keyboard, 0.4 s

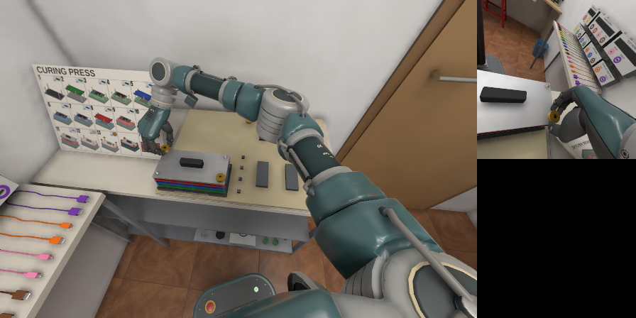R -237 459 385, 1 100 1, -62 1 -79, 19, tips 14 29 124, 24 64 125, 6 63 124, -10 40 62, -21 39 57. Base. Head -17 53. Camera 569, 0 80 59, 100 0 0

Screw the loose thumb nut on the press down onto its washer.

> d1 s2 e42 j1 x15 thumb 1 1 -1 index 0 -1 0 middle 0 -2 -1 ring 0 0 -3 little 0 0 -2
